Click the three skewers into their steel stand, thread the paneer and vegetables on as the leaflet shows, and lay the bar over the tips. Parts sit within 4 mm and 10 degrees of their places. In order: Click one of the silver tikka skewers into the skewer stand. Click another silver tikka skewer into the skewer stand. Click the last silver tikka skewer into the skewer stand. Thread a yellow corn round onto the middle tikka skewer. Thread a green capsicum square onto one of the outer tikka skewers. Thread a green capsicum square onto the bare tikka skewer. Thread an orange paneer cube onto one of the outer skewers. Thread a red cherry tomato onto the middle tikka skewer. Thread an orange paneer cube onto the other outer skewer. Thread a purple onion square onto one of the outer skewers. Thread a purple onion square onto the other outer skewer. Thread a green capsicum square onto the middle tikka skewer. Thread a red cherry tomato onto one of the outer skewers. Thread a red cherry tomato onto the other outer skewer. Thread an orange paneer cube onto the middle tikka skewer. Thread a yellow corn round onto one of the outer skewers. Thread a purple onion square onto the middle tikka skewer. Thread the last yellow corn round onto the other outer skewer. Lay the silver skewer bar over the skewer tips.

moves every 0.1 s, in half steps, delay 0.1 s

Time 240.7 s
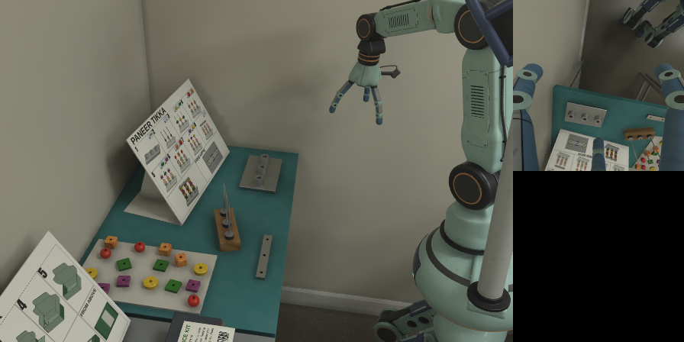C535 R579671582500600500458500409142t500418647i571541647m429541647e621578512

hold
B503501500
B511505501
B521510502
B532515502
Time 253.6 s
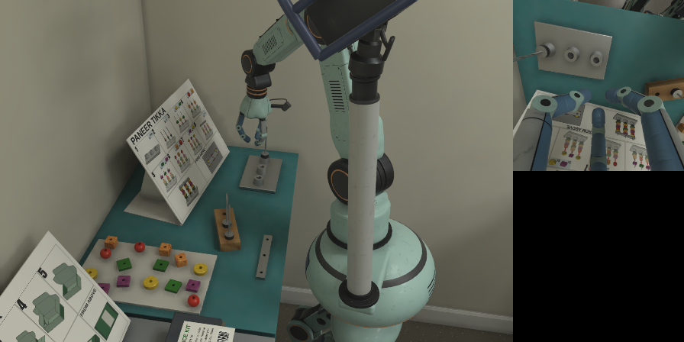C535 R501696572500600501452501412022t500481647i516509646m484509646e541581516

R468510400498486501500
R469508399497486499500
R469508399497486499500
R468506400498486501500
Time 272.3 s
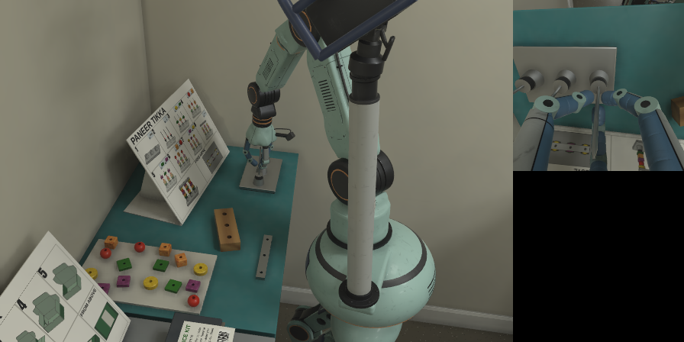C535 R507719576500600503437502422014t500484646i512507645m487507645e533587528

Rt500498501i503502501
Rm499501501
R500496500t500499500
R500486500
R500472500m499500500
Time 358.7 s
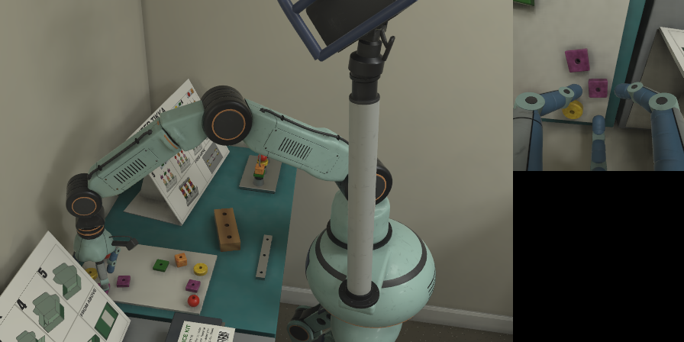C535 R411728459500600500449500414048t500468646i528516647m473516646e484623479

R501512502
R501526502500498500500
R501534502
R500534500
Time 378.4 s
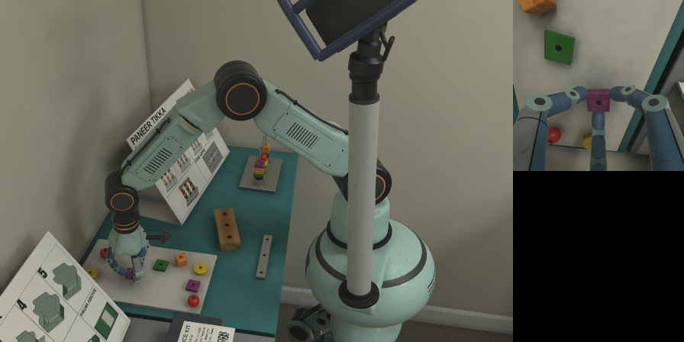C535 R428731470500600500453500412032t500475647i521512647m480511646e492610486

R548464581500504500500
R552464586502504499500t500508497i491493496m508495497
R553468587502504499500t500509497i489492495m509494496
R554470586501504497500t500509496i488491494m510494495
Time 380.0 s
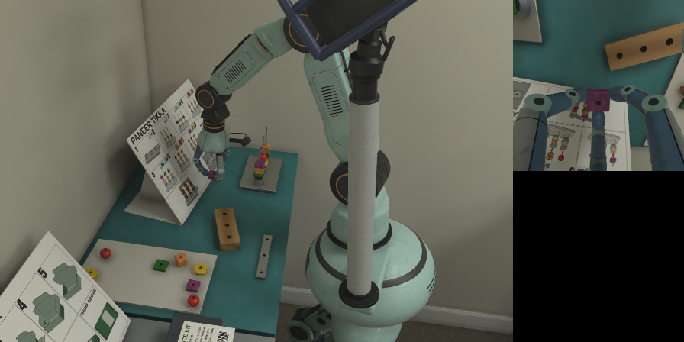C535 R475706545499600499443499418031t500475646i521512647m481511646e530583512

R555480591502504499500
R555480591502504499500
R553482592502504499500
R553484592502504499500
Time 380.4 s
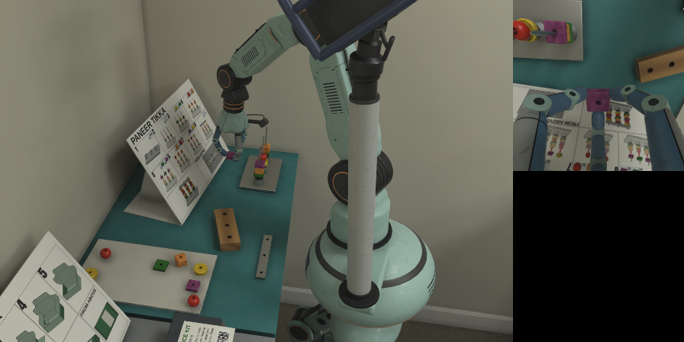C535 R487701565499600499441499420031t500475646i521512647m481511646e534583517

R554484594502504499500
R556486593501504497500
R555488591
R554490589502504499500
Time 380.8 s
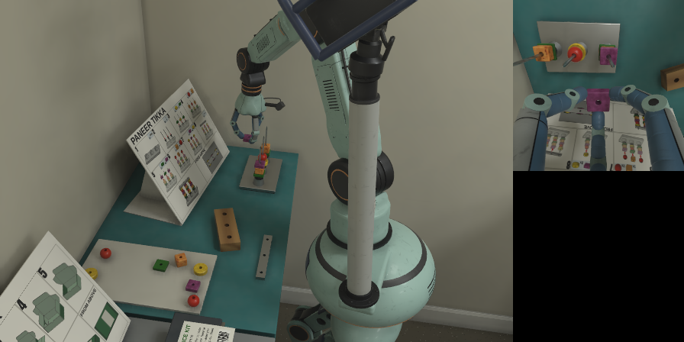C535 R499698585499600499438499421031t500475646i521512647m481511646e536584524

R549494582
R544500574502504499500
R531504554
R519506533t500510497i489491495m508495497
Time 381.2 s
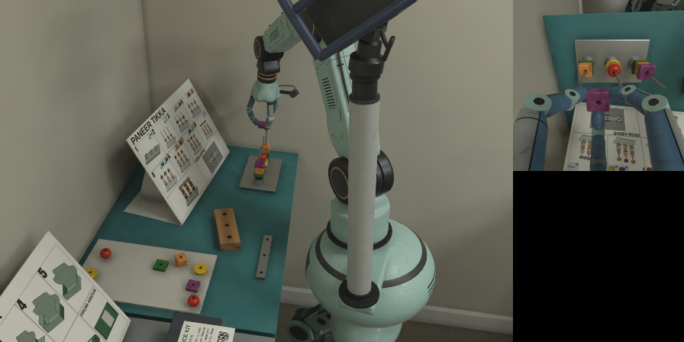C535 R510697603499600499436499423031t500475646i521512647m481511646e538588534

R509504514
R502502503
R500500500502500499500
hold
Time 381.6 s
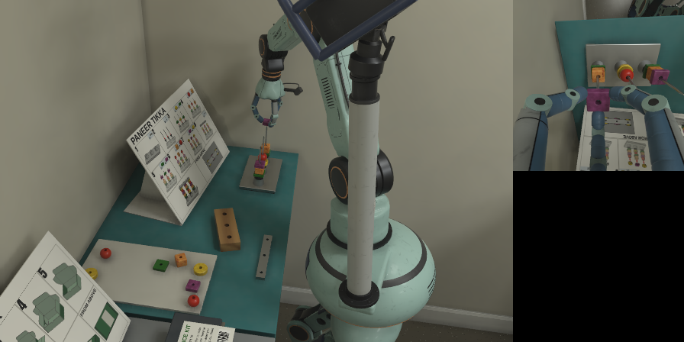C535 R513697608500600499436499423031t500475647i521512647m481510646e538590537

R500502500
R498506501500498500500
R497512502500496500500
R498516501
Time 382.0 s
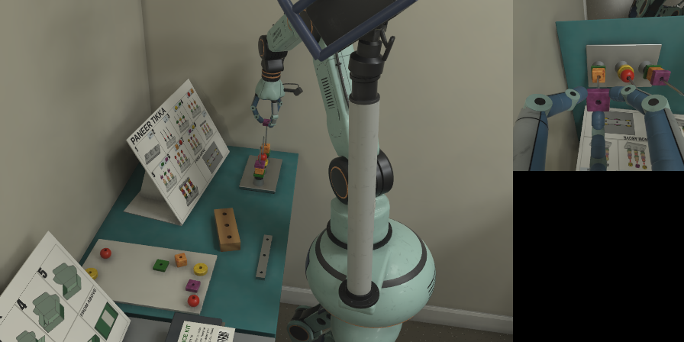C535 R513698608500600500436500423031t500475647i521512647m481510646e538590537

R500518500
R500526500
R500536500
R500548500
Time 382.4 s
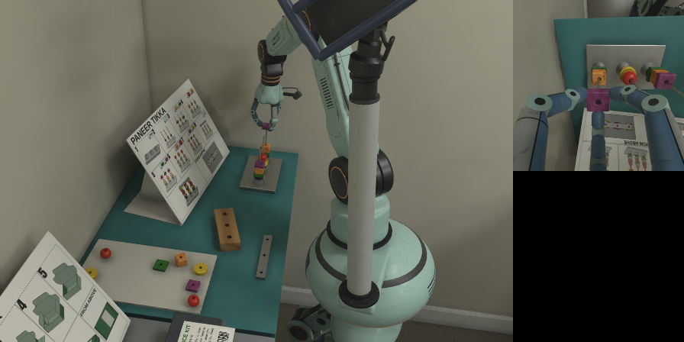C535 R512702608500600500437500422031t500475647i521512647m481510646e537591539

R500552500i489490494m507495497
R500550500
R500544500
R500530500
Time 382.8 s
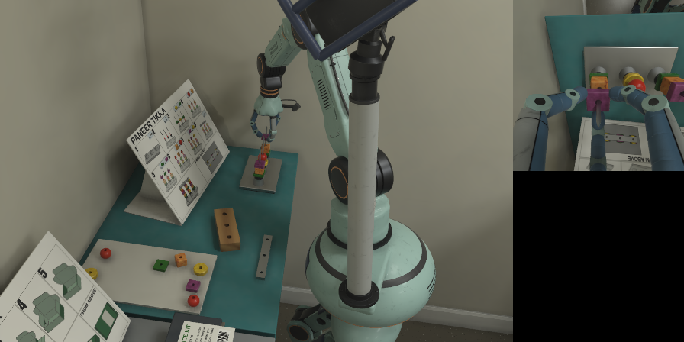C535 R512713608500600500437500422031t500475647i521512647m481510646e535595544

R500516500t500508497i492493496m505497498
Rt500503499i497497499m502499499
R500502500t500499500i501500500m499501500
Rt500497500i503501500m497502500
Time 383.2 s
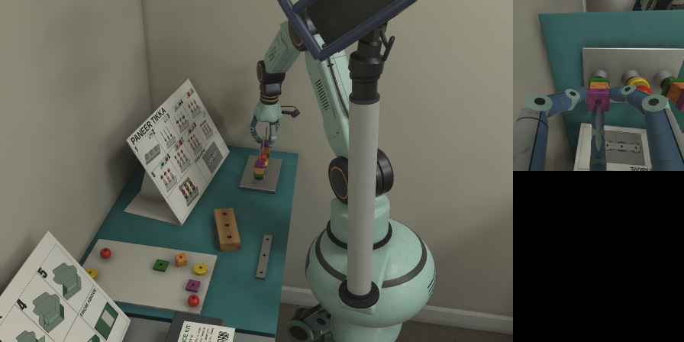C535 R513718608500600500437500422032t500475647i521512647m480510646e534597546

Rt500495500i504502500m496502500
Rt500494499i505503499m494504500
Rt500497500i504502500
Ri502501500
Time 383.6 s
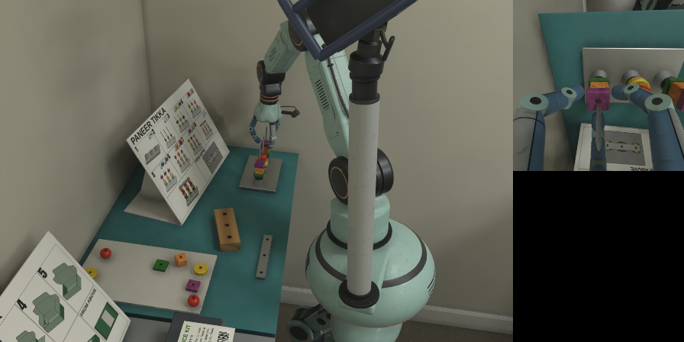C535 R512718608500600500437500422041t500470647i525514647m476513646e534597546

Rt500501500
hold
hold
R500486500
R500470500
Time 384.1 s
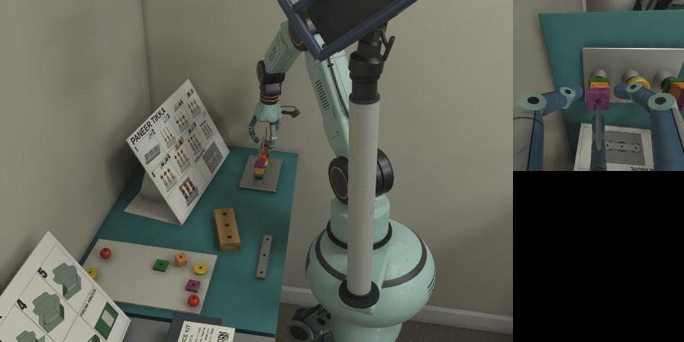C535 R512718608500600500437500422046t500469647i527515647m473515646e534597546

R499448498
R498428497
R492426484
R480436465t500497500i502502500m498502500
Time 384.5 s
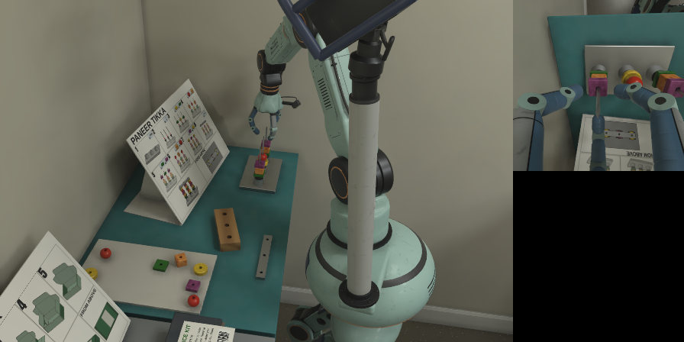C535 R512707608500600500437500422046t500469647i527515647m473515646e536593541

R466456439
R456474419
R449492407
R447504404498502501500
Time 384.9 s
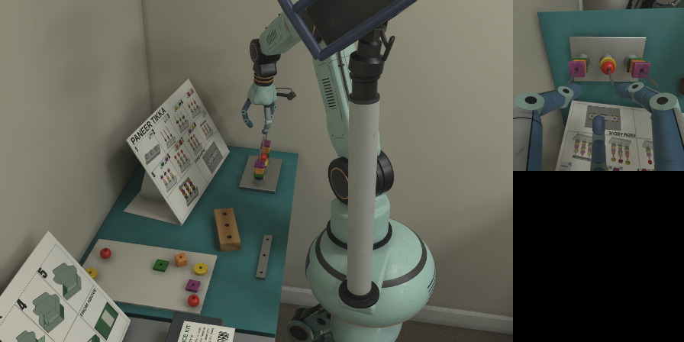C535 R505696595500600501437501422051t500467647i528517647m472517646e537586529

R447512404
R449518407
R448522405
R449522407
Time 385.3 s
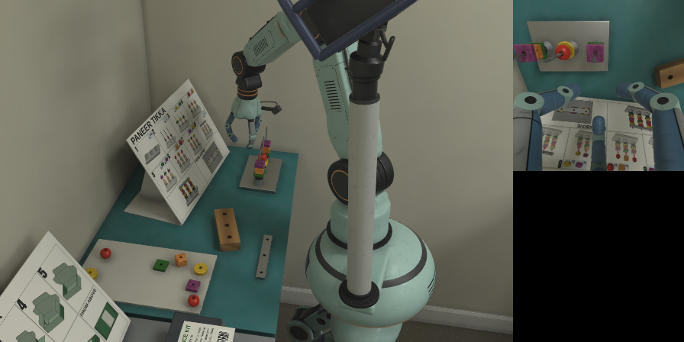C535 R494699574500600501437501423051t500466647i529517647m471517646e536583519

R449524407498502501500
R449528407
R449530407
R449530407
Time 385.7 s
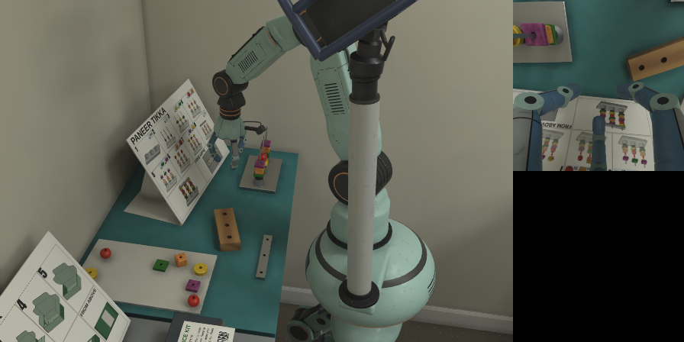C535 R482704553500600501436501423051t500466647i529517647m471517646e533582513

R449530407
R448530410498502501500
R448532410
R449534407
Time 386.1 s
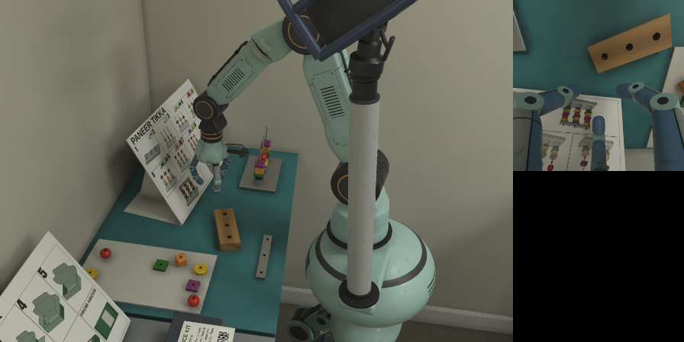C535 R471710533501600501435501424051t500466647i529517647m471517646e527584510

R449532407
R447532408
R447534408498502501500
R449534407
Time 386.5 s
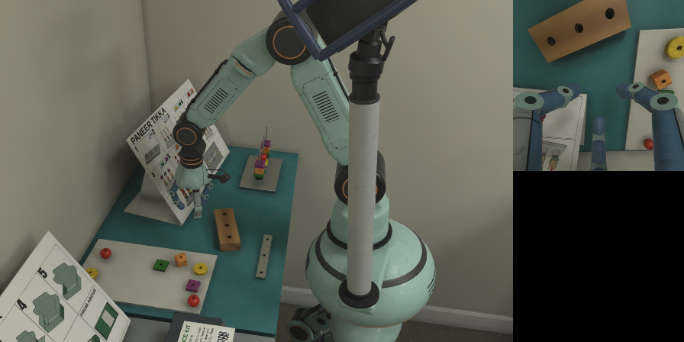C535 R460717513501600501435501424051t500466647i529517647m471517646e517589505

R449532407
R448532410
R455528422497502502500
R464522435
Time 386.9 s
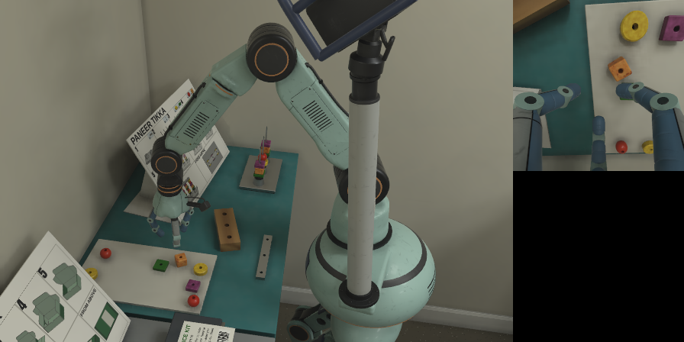C535 R449725492501600501435501424051t500466647i529517647m471517646e506596497

R475514457
R486508474
R494504490
hold
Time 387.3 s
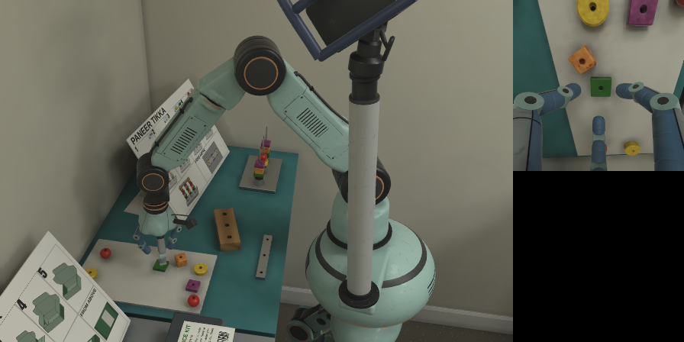C535 R443728482500600500434500425051t500466647i529517647m471517646e501600492

hold
hold
R500500500500486500500
R499502498500470500500
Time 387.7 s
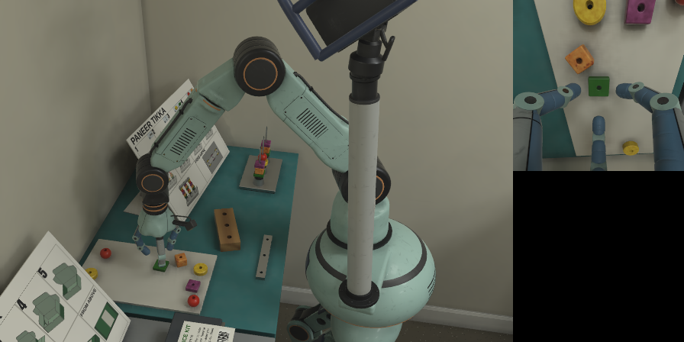C535 R443728482500600500434500425051t500466647i529517647m471517646e501600492

R501502497500466500500
R502502499500466500500
R502502499500466500500
R500502500502468499500
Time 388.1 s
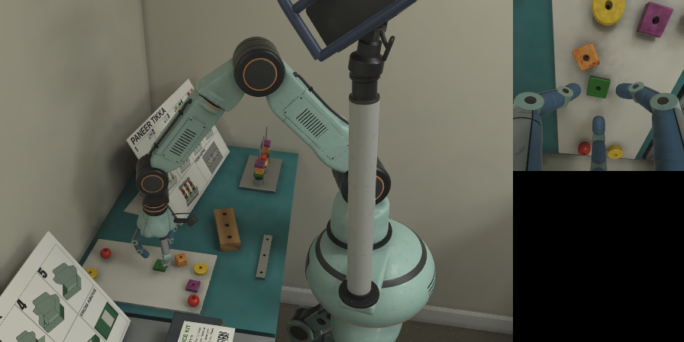C535 R443729481500600500454500411051t500466647i529517647m471517646e500600492

R499502498502468499500
R501504497500468500500
R502510499500480500500
R500520500
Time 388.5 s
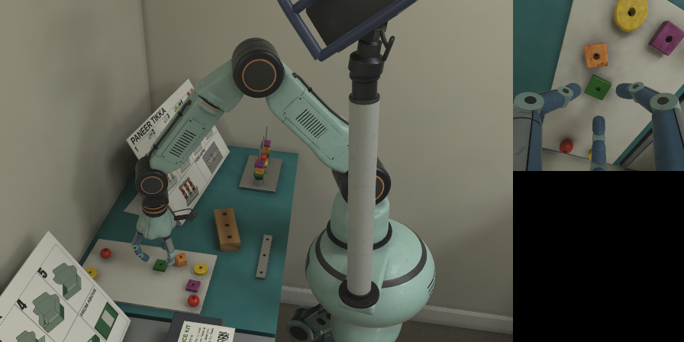C535 R443729481500600500477500403051t500466647i529517647m471517646e500601492

R500530500
R500534500
R500526500
R500514500
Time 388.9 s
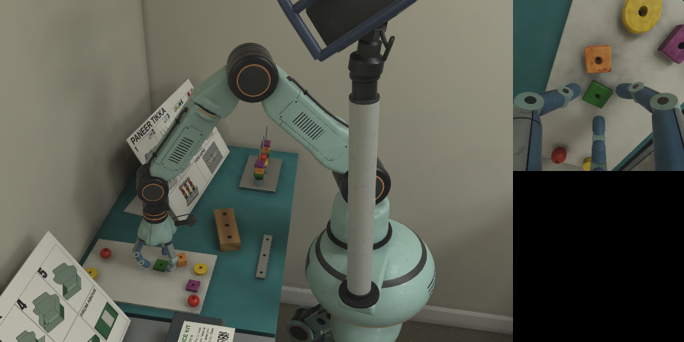C535 R443735481501600500480500402051t500466647i529517647m471517646e497604491

hold
R500502500
Rt500505500i496497500m504497500
hold
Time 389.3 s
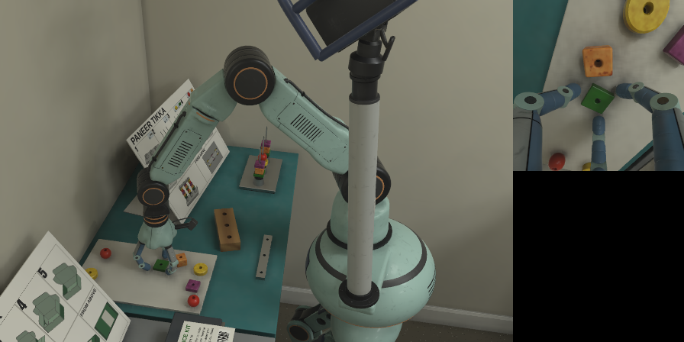C535 R443737481500600500480500402051t500466647i529517647m471517646e496605491

Rt500505500i496497500
Rt500505500i495497500m504498500
Rt500505500i495497500m504498500
Rt500505500i495497500m504498500
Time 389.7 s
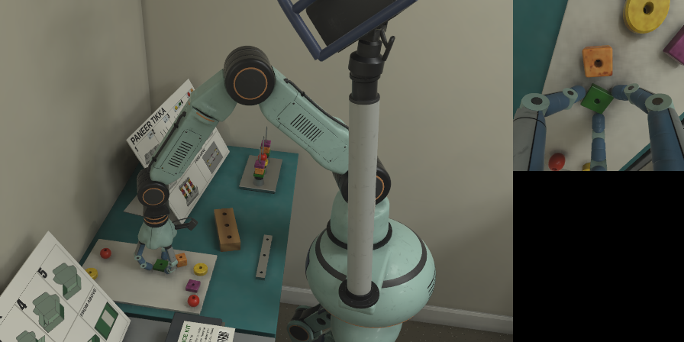C535 R443737481500600500480500402039t500473647i524514647m476514647e496605491

Rt500501499i497499499m502499499
Rt500504498i493496497m507496497
Rt500508496i489494494m511494495
Rt500509497i488494495
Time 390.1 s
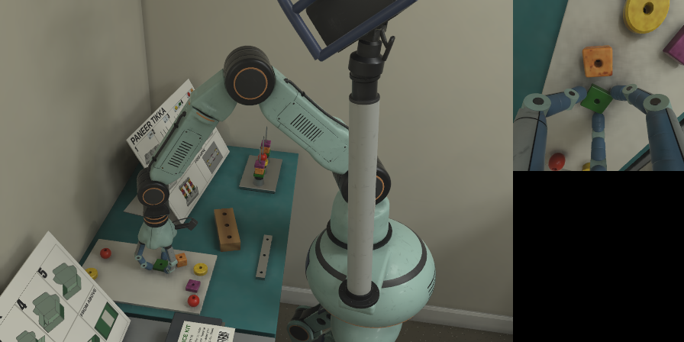C535 R443737481500600500480500402037t500475646i523513647m476513646e496605491

hold
Rm511494496
R500496500
R500492500
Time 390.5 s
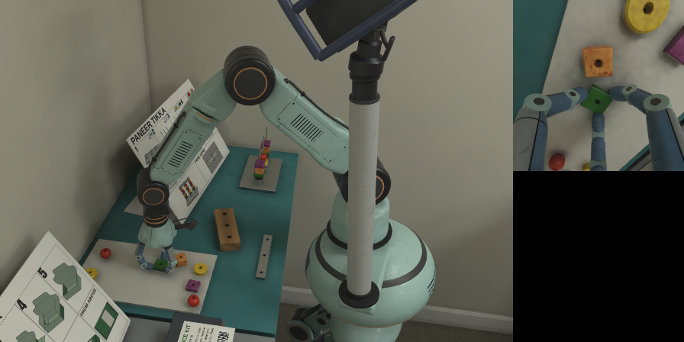C535 R443737481501600500480500402035t500476646i522513646m477513646e496605491

R500490500
R501484502
R506468510500504500500
R514452522500510500500
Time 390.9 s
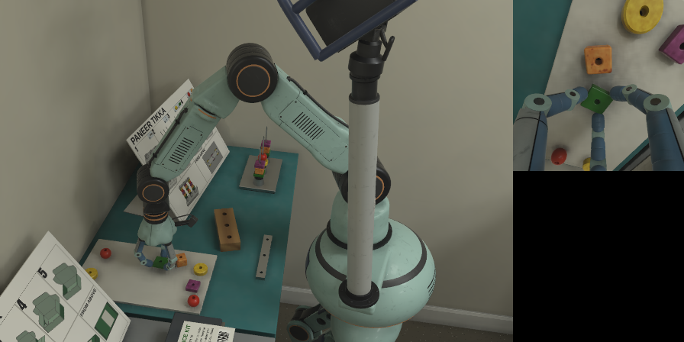C535 R443734481500600500479500402035t500476646i522513646m477513646e497604491

R526442545500520500500m512495495
R539442565500528500500
R546446577500534500500
R549452582500536500500
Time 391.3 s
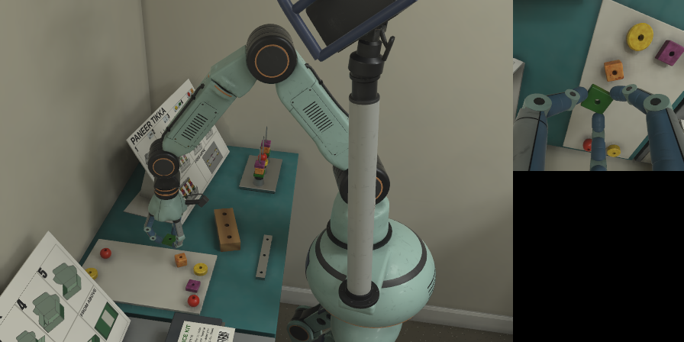C535 R450721492500600500463500407035t500476646i522513646m477513646e507595496

R550458587500534500500
R551464588501534497500
R554466589501536497500
R553468587502536499500
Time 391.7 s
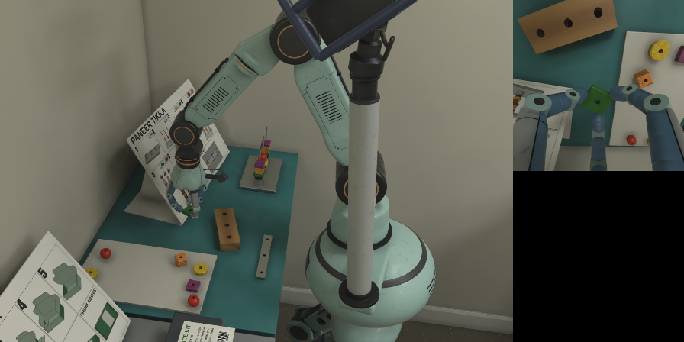C535 R461712511500600499439499420035t500476646i522512646m477513646e520587503

R554470589502536499500
R553472592502536499500
R553474592502534499500
R554476589501534497500
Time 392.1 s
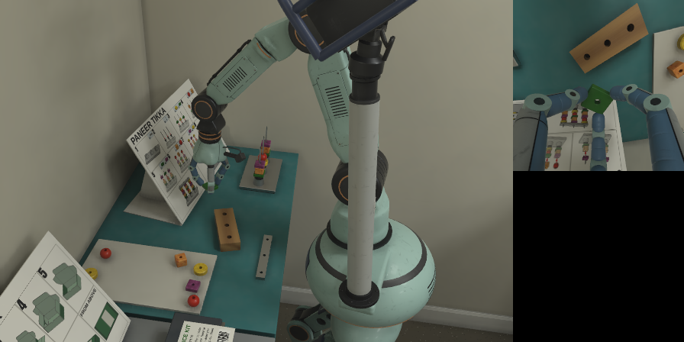C535 R473706531499600500420499440035t500476646i522512646m477513646e531582507

R553478592501536497500
R552480595502536499500
R553480592502534499500
R553482592502536499500
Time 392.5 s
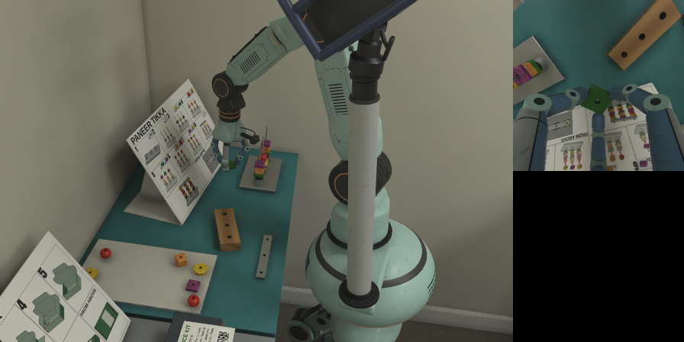C535 R485701551499600499407499463035t500476646i522512646m477513646e537581510

R554484594502536499500
R554486594502534499500
R554488594502534499500
R554492594501536497500
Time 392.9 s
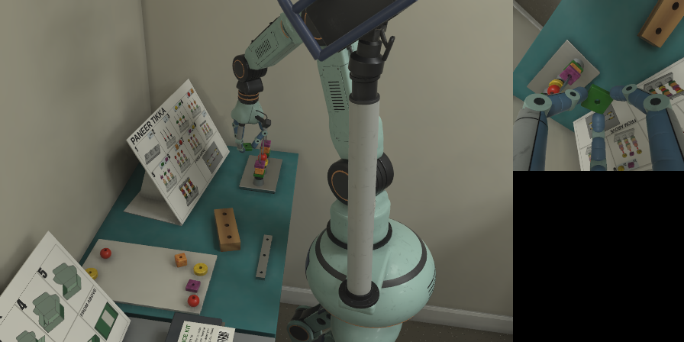C535 R497697571499600499401499489035t500476646i522512646m477513646e539581515

R550498587501532497500
R543504577502528499500
R531508556502522499500i488495495m512496496
R518508536502514499500
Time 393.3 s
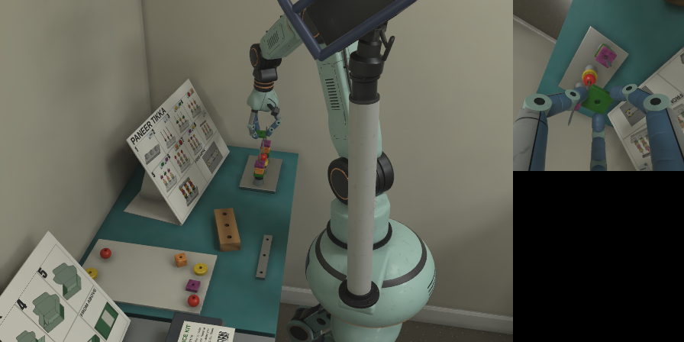C535 R507697589499600499401499513035t500476646i522512646m477513646e539583524

R508504516
R503502505
R500500500502500499500
hold
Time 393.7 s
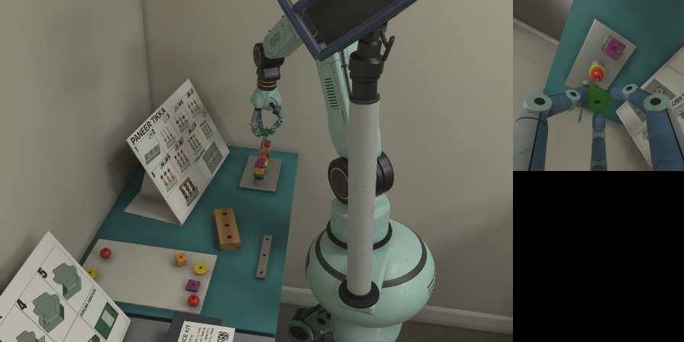C535 R509698592500600500401500517035t500476646i522512646m477514646e539585527

hold
R500506500500502500500t500506498i487496495m512495496
R502512499
R502516499500502500500
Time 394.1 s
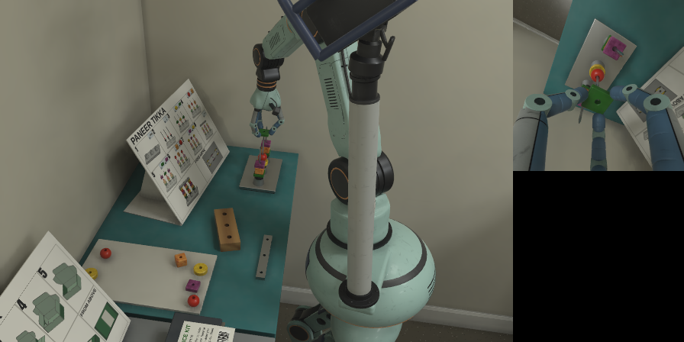C535 R509699592500600500402500518035t500476646i522513646m477514646e539585527

R500520500
R498526501
R500534500
R500544500
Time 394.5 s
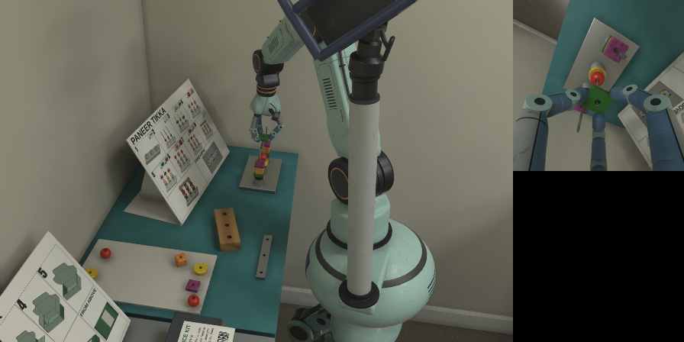C535 R509704592500600500402500518035t500477646i522513646m477514646e538586529

R500550500
R500548500
R500542500
R500528500
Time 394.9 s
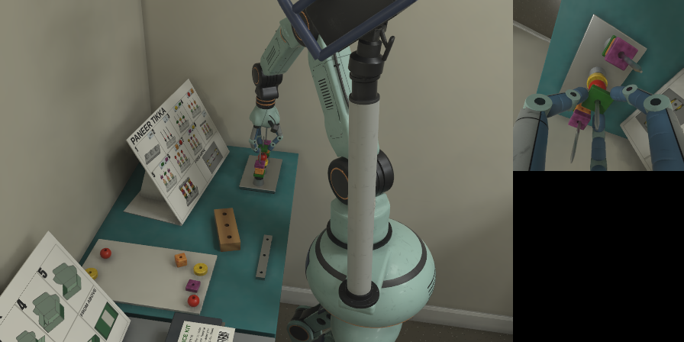C535 R509714592500600500402500518035t500477646i522513646m477514646e535589534

R500514500t500504498i491497496m510496496
Rt500501499i497499499m503499499
Rt500499500i501501500m499501500
R500500500t500497500i502501500m497502500
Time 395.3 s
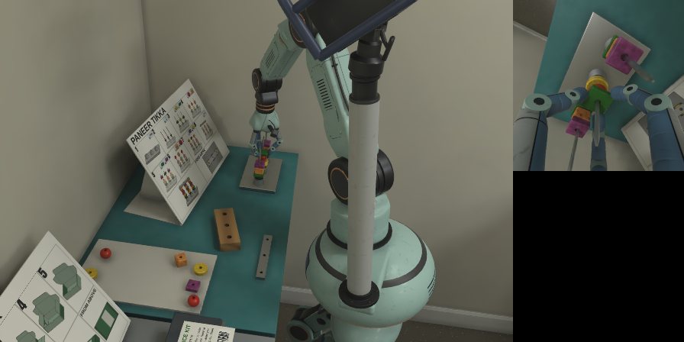C535 R509717592500600500402500518036t500476646i523514646m476514646e534591536

Rt500495500i504502500m496502500
Rt500493501i505503500m495503500
Ri504502500m498501500
Ri502501500
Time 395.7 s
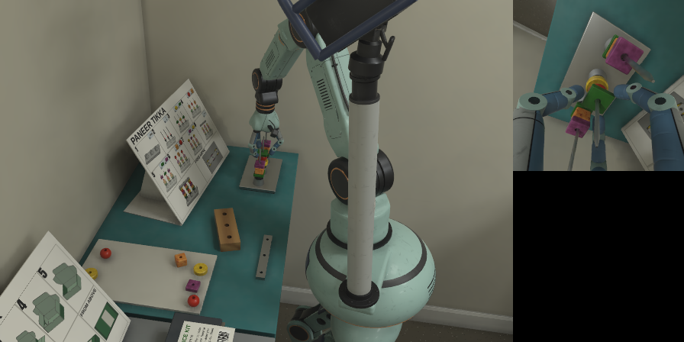C535 R509717592500600500402500518047t500470646i527516647m472517647e534591536

hold
hold
R500488500
R500472500
R500454500
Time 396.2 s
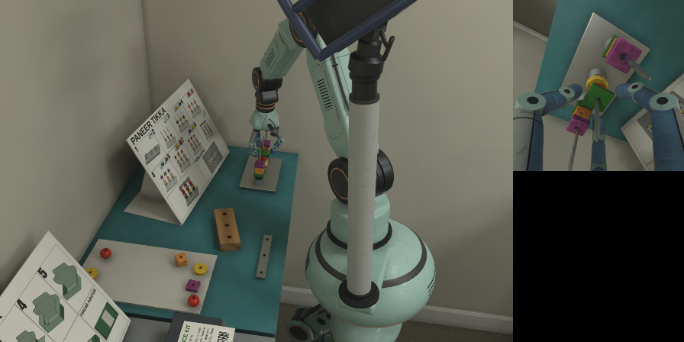C535 R509715592500600500402500518049t500468647i528516647m472517647e534591536

R501446497
R498454485
R493472469500498500500t500505500i496497500m504497500
R484488444500496500500
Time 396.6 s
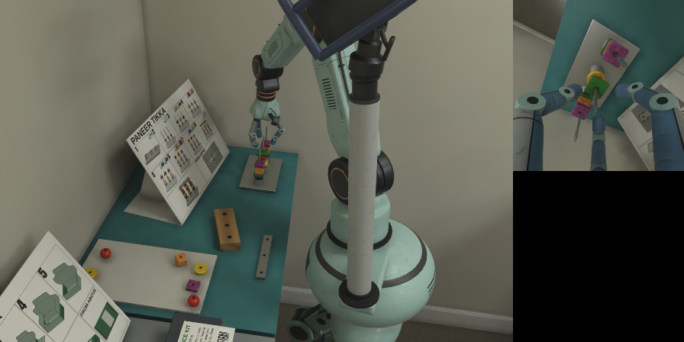C535 R509705590500600500402500518049t500468647i528516647m472517647e537586530

R476500421500494500500m504497500
R471508405500492500500t500504499i496498499m504498499
R469512399498492501500t500500499i499500500m501500500
R470514396498492501500t500499500
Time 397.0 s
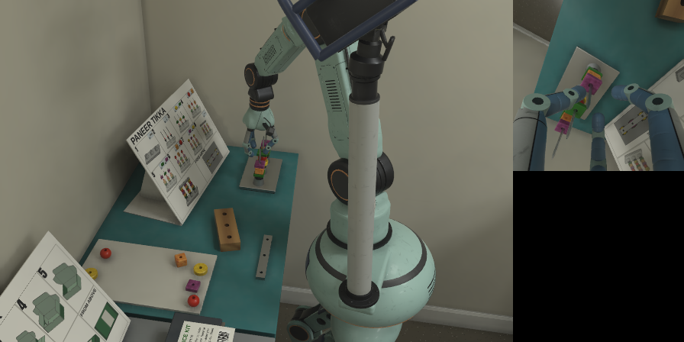C535 R503706572500600501401500513037t500474646i523513646m477513646e538582520

R470516396497492499500
R470518396497492499500
R470520396498490501500
R470520396498490501500
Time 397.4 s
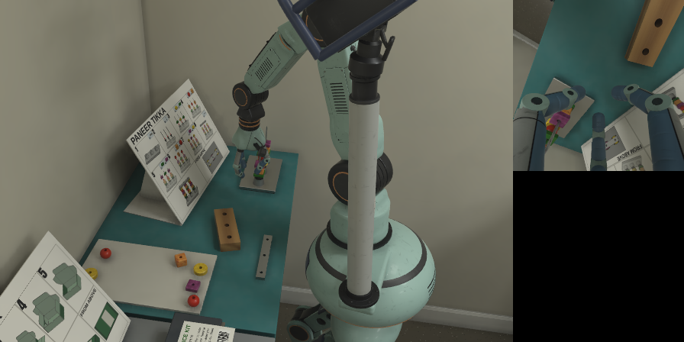C535 R497709549501600501400500507039t500473647i523514646m477514646e539580511

R470520396498492501500
R470520396498492501500
R468520397498492501500
R468522397497492502500
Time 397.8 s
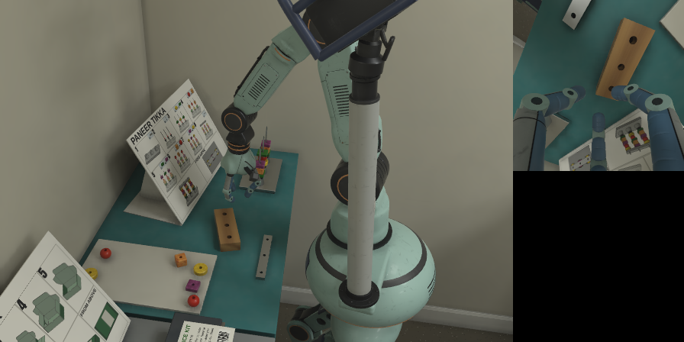C535 R490713526500600501400500500039t500473647i523514646m477514646e538580506

R470522396496492500500
R470522396497492499500
R467522395498492501500
R467522395497492502500
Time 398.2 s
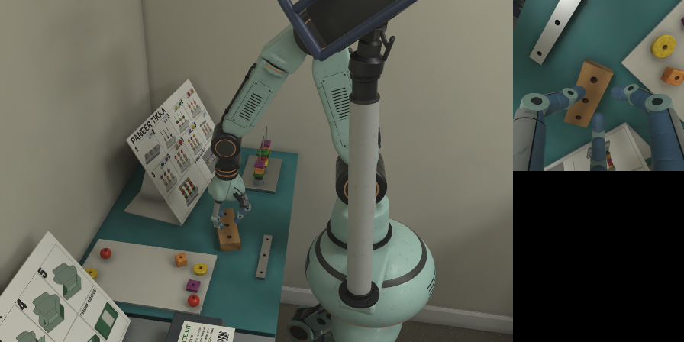C535 R484718503500600501400501494039t500473647i523514646m476514646e531581502

R468522397497490502500
R467522395497490499500
R470522396497492499500
R469522394498492501500
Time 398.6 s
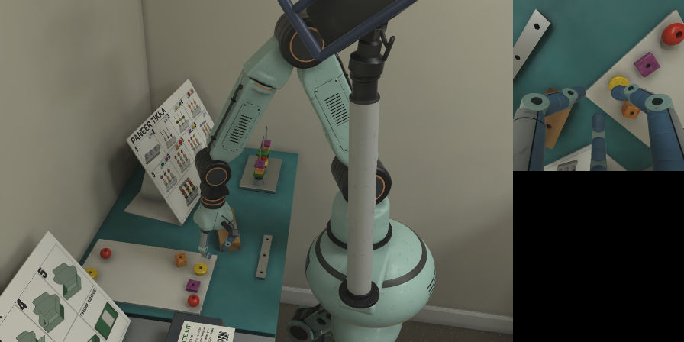C535 R477723480501600501401501487039t500473647i523514646m476514646e522585494

R469522394498492501500
R472518402497492499500
R475516414497494499500
R479510437498496501500
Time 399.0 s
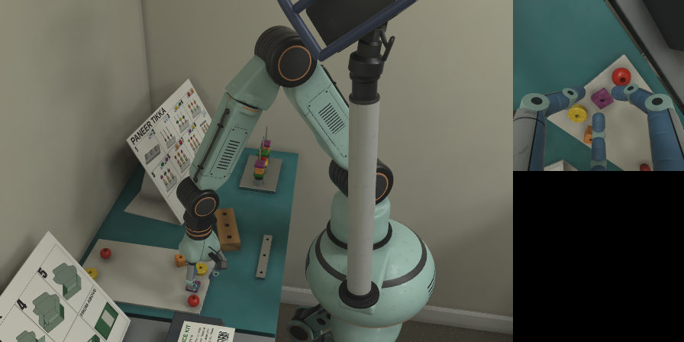C535 R471727458500600501402501481039t500473647i523514646m476514646e514591483

R487506461498496501500
R493502481
hold
R499500498
